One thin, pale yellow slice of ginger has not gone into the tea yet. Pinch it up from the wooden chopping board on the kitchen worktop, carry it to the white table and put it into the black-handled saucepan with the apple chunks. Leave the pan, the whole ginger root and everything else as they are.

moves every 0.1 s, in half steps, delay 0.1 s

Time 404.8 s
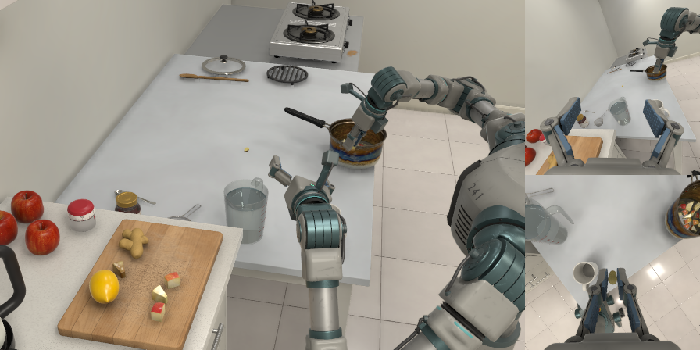C532 R569699607472591529569498573015e649676632 L528663511488508599591540508096e549720410

hold
R504496514 L500498494 B500500500
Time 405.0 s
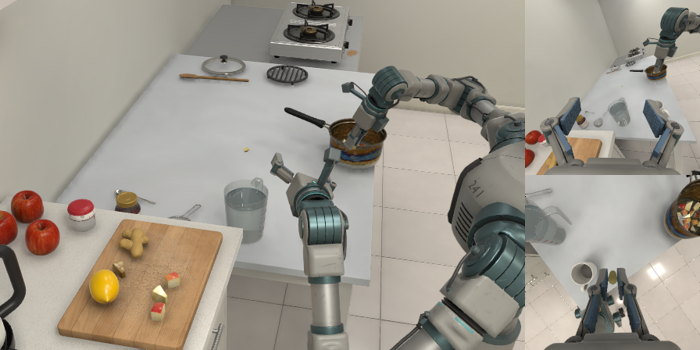C532 R570699608472591529569498573015e649676632 L528663513488508599591541508096e549720411

R508496533502502501500
R513496556
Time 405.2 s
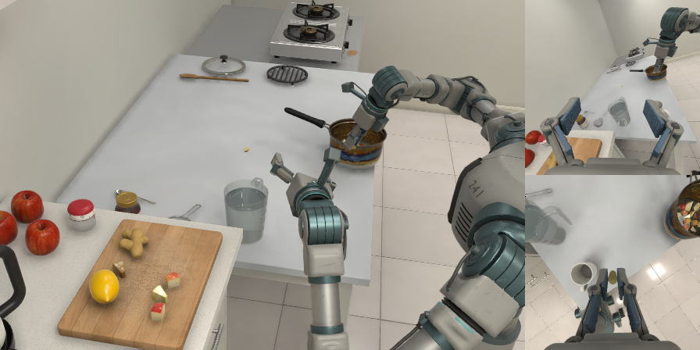C532 R570699610472591529569498573015e650675632 L528663513488508599591541508096e549720411

R517498572502504501500
R519500588
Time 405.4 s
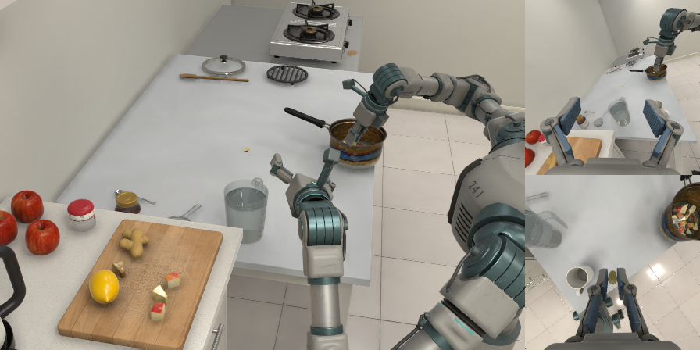C532 R571699615471591530569498572015e655674633 L528663513488508599591541508096e549720411

R522502598502504501500
R524504605502506501500
